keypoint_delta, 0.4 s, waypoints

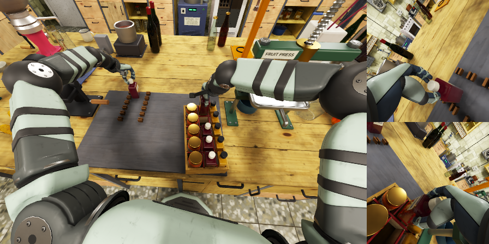R 100 453 432, 1 100 0, -3 0 100, 50, tips 13 8 104, 20 71 105, 5 71 105, -9 37 47. L -290 483 606, 0 100 0, -33 0 -94, 34, tips 13 -16 105, 19 -62 106, 6 -62 105, -8 -34 55. Base. Head 13 56. Camera 620, 0 83 56, 100 0 0

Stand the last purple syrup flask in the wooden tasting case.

R500544500499500516500500486t501515499i500492499m500493499r500500500 L500503500505499516493499484t500492500i500510500m500510500r500500500 B500500500
